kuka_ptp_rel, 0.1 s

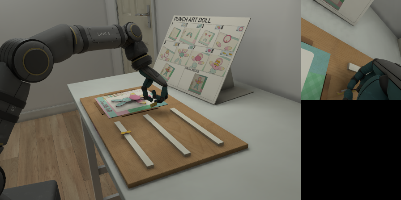R joints -38 32 -1 64 -26 81 61, 488 246 822, -27 -8 -96, 89 -41 -21, 0, tips 15 32 90, 16 47 92, 5 36 62. Torso joints 298. Camera 334 -497 1129, 18 91 -36, 97 -22 -7

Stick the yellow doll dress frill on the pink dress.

PTP_REL {A1 0.86, A2 1.41, A3 -0.31, A4 -1.75, A5 0.68, A6 1.70, A7 -0.16}
